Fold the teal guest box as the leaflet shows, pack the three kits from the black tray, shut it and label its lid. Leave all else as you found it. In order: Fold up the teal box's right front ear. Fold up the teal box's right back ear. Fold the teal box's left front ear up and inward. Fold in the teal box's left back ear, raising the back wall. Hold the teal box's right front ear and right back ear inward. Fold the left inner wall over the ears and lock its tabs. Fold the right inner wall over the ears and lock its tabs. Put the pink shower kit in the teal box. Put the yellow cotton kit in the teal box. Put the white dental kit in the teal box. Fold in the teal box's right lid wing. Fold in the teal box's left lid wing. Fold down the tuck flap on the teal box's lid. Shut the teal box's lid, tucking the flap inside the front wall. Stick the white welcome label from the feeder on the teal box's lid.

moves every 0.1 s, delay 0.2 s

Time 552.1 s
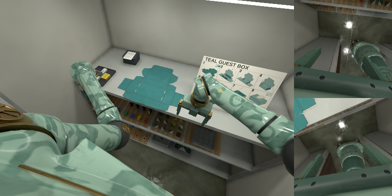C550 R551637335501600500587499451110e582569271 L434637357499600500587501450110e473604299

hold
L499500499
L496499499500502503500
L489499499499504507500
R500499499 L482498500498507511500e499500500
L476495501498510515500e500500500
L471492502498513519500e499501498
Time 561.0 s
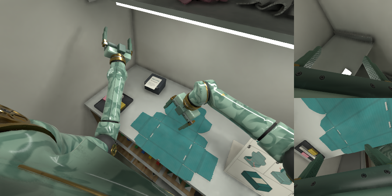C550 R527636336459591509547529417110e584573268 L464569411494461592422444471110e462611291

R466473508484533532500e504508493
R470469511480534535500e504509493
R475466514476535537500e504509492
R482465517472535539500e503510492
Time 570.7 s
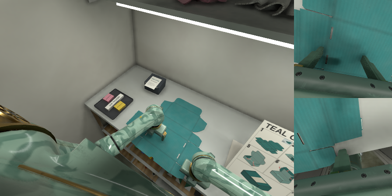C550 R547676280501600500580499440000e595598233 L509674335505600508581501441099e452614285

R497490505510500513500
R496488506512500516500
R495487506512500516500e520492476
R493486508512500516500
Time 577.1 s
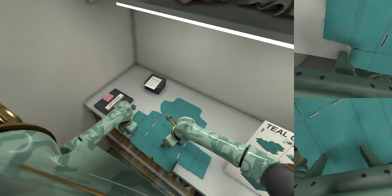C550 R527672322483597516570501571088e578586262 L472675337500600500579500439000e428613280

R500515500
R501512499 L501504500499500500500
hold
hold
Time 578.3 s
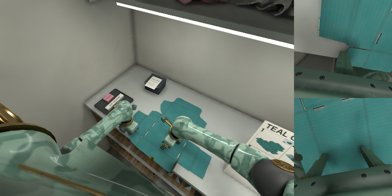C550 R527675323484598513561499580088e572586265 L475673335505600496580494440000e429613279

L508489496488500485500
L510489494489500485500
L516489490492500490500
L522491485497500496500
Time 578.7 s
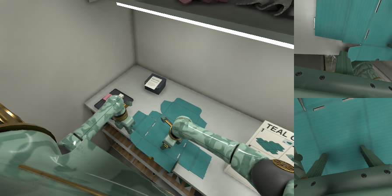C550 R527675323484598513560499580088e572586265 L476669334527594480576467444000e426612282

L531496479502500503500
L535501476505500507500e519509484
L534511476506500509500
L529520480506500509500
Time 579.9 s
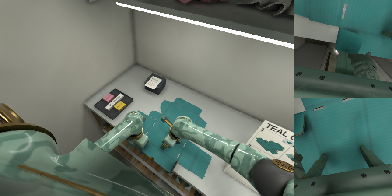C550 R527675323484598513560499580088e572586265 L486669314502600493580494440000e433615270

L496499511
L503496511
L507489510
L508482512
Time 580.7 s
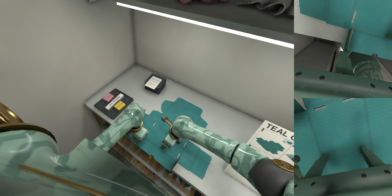C550 R527675323484598513561499579088e573586265 L484661321495600494580500440000e436616272

hold
hold
hold
hold
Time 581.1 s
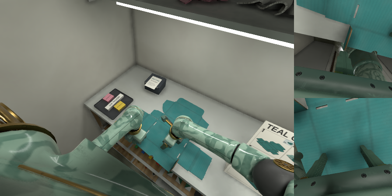C550 R527675323484598513561499579088e573586264 L483664318495600494580500440000e434615270

R500502500 L499501500
R500505500 L497504499500503500500
R500509500 L495508498501505500500
R500510499 L496512500
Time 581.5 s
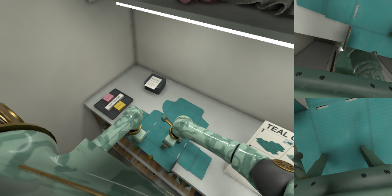C550 R527675323484598513561500579088e573586264 L482664318495600494580500440000e434615271

L499513502
L503507505
L505500507
L506492507
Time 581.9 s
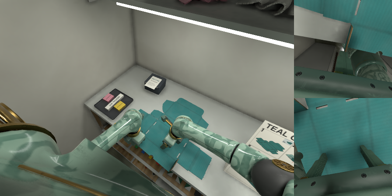C550 R527675323484598513561499579088e572586265 L481669318495600495578501437000e431615272

L506487508
L508485510500500499500
L510485512
L512486515
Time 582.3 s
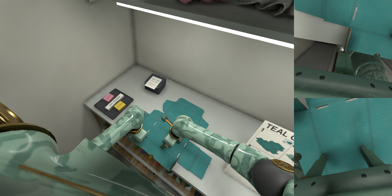C550 R527675324484598513561499579088e572586265 L484665321495600495578501437000e434615274

L512488516
L509493511
hold
hold
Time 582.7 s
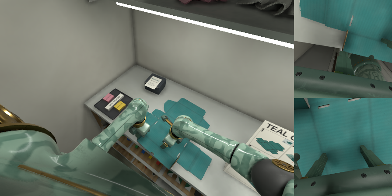C550 R527675324484598513562499579087e572586265 L487660326495600494578500437000e440616277

hold
L492502492
L484504482
R499508498 L479513476
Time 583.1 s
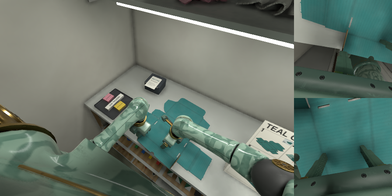C550 R527675324484598513562499579087e572586265 L488659326495600495578500437000e441616277

R499506498 L481520477
R499506496500496500500 L493518483500497500500
R499506494500493500500 L505511489500493500500
R499506493500491500500 L507505494
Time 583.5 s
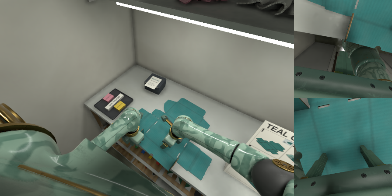C550 R527675323484598513561499579087e572586264 L480665316496600495578500437000e431615269

R499505492500492500500 L503501498499498500500
R500499494
R499494498500498500500
R491492511503502506500
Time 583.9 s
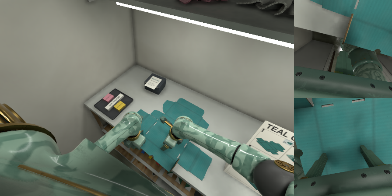C550 R526675321482598512553500585088e573586264 L482667313496600494582500442000e431615267

R485494521506506510500
R488497516505505508500
R495499506
hold
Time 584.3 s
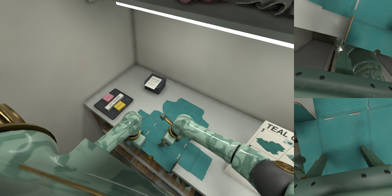C550 R522672326475595517557500582088e573586264 L482667313496600494582500442000e432615267

hold
R501502502501504500500 L499501507501504500500
R501505504501507500500 L499503514501507500500
R500510503501506500500 L501503512
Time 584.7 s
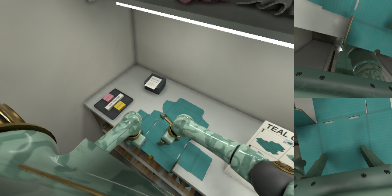C550 R522672327473595519558500582088e572587264 L482667314496600494581500442000e432615267

R499513501 L502501507
R500509500 L504498504
R500510499 L505495506
L506491509
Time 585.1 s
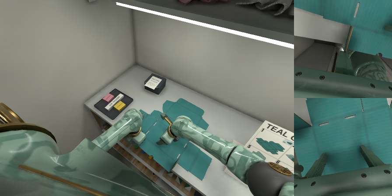C550 R522675329474594522563499577088e570588264 L482668318496600495578500437000e432615272

L506488510
L509487511
L511488513
L512489515
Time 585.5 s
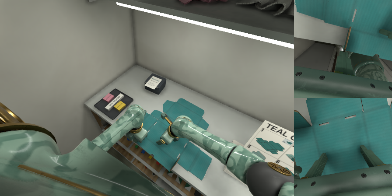C550 R522675329475594522563499577088e570588264 L484664321495600495578500437000e435615273

L512491516
L509495512
hold
hold
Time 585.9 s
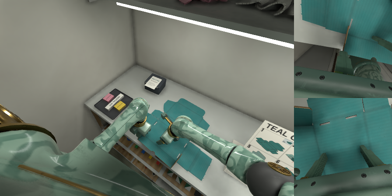C550 R522675329475594522564499577087e570588264 L488659326495600495578501437000e441616277

hold
L505500509500502500500
L509499515500503500500
L512500517
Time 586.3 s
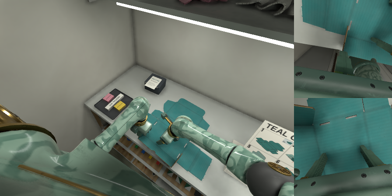C550 R522675329475594522564499577087e570588264 L489659327495600495578501437000e442616278

L512503516
L512506516
L511508515
L510511514
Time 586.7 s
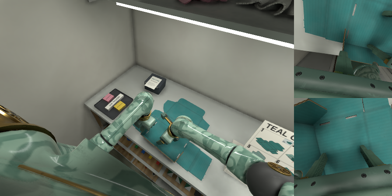C550 R522675329475594522564499577087e570588264 L493658333495600495576501435000e447615283

L508510511
L504498506
L500487504501500499500
L499489522505500496500
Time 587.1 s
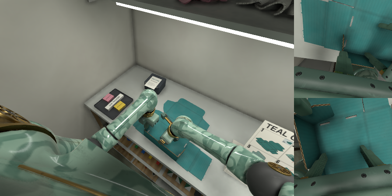C550 R522675329475594522564499577087e570588264 L497660338495600495576501435000e450613289

L499499542508500493500
L500507555510500491500
L503511557511500490500
L510519553512500490500
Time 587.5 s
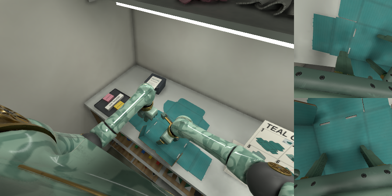C550 R522675329475594522564499577087e570588264 L497657349502600503576500435000e449612293

L516526548512500490500
L518528541512501490500
L515525531511501491500
L509522518507500494500
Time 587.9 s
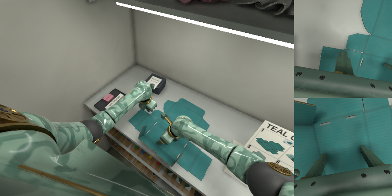C550 R522675329475594522564499577087e570588264 L502666370516597518576500435000e448607303

L503519506
L501512501
L500505500501500500500
hold
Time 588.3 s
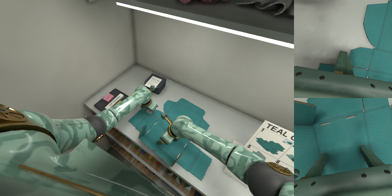C550 R522675329475594522564499577087e570588264 L505674377522594526576500435000e451605306

hold
L505503496
L509502493
L509500493
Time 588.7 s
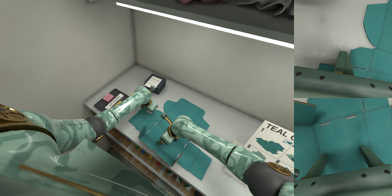C550 R522675329475594522564499577087e570588264 L505674377522594527576501435000e451605306

L506497496498500498500
L504493498494500493500
L504491497490500488500
L505491496487500486500
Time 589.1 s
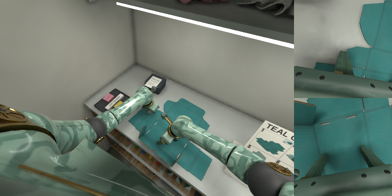C550 R522675329475594522564499577087e570588264 L507673375523594526576499435000e452606305

L505491496487500485500
L507490494487500485500
L509490492488500486500
L514490488492501491500
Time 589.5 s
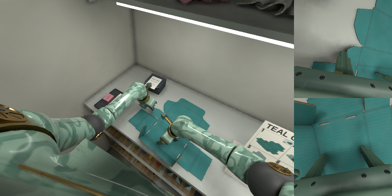C550 R522675329475594522564499577087e570588264 L508669374542590510574473438000e450605307

L521492483
L529496476500500501500
L533502473503500504500
L532512473504500504500
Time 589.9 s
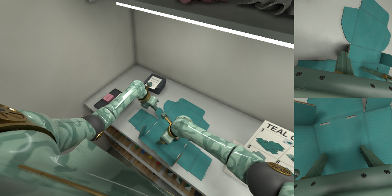C550 R522675329475594522564499577087e570588264 L515664369550586502570461440000e450605307

L526520478503500503500
L518519485
L510514494500500502500
L506503511502501511500
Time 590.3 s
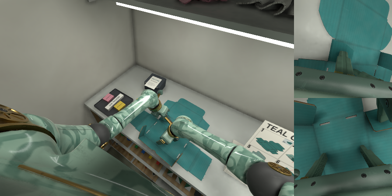C550 R522675329475594522564499577087e570588264 L527670358546589507572468438000e455608301

L505494527504502520500
L506494538505502524500
L503494537504502523500
L495494526503501515500
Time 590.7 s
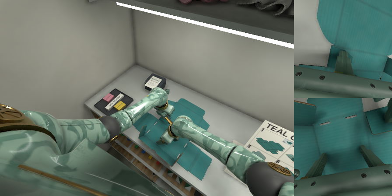C550 R522675329475594522564499577087e570588264 L530670364528596509576484436000e465604305

L489497514
L488500503500500502500
L490499496
L493494493501500499500
